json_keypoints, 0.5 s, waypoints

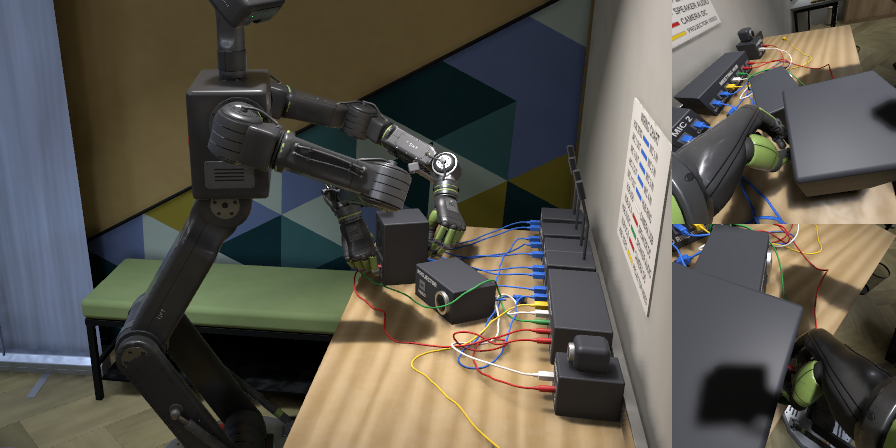R 351 -11 31, 36 29 -89, 4 -95 -29, 0, tips 15 40 105, 18 60 108, 7 45 63, -10 43 56, -22 41 51. L 484 4 71, -38 -14 -91, -30 95 -2, 3, tips 15 -38 124, 23 -55 126, 6 -56 126, -10 -40 66, -22 -39 60. Base. Camera 169 -1741 794, 4 94 -35, 100 -5 0
{"right": {"points": [307.6, -45.2, 137.2, 350.9, -1.2, 33.8, 351.6, -20.3, 27.9], "thumb": [14.7, 40.3, 105.0], "index": [18.0, 59.7, 108.2], "middle": [6.6, 44.8, 63.3], "ring": [-10.2, 43.3, 56.1], "little": [-21.6, 41.4, 51.3]}, "left": {"points": [530.1, 20.8, 181.1, 480.9, 15.3, 71.2, 487.7, -6.4, 71.6], "thumb": [15.3, -37.6, 124.0], "index": [23.1, -55.0, 125.6], "middle": [6.0, -55.5, 125.6], "ring": [-10.0, -39.9, 66.2], "little": [-21.6, -39.4, 59.7]}, "base": [0.0, 0.0, 0.000]}

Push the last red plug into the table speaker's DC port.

{"right": {"points": [317.1, -47.1, 137.0, 360.2, -1.9, 34.0, 361.4, -21.0, 28.1], "thumb": [23.2, 67.4, 80.3], "index": [27.4, 25.6, 79.4], "middle": [6.6, 44.8, 63.2], "ring": [-10.3, 43.5, 55.7], "little": [-21.2, 41.5, 51.7]}, "left": {"points": [521.4, 14.7, 178.6, 470.0, 10.2, 69.6, 476.5, -12.2, 70.0], "thumb": [15.3, -37.5, 124.0], "index": [26.1, -57.2, 125.6], "middle": [6.0, -55.2, 125.0], "ring": [-10.0, -40.0, 66.6], "little": [-21.5, -39.5, 59.7]}, "base": [0.1, -0.1, 0.000]}
